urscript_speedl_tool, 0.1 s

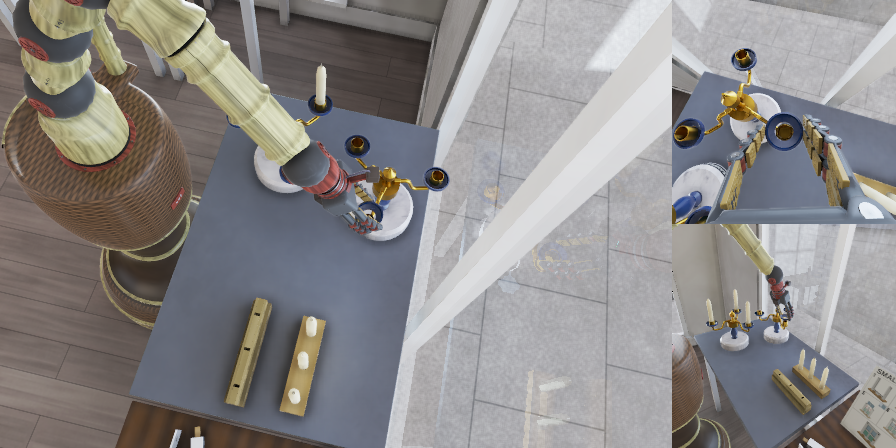R 117 1018 466, 48 88 8, 13 2 -99, 61. Camera 1247, 4 92 39, 100 -5 0

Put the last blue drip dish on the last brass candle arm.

speedl(in_tool([-0.013, -0.002, 0.019, 0.00, 0.00, 0.00]), a=5)
rq_move(155)
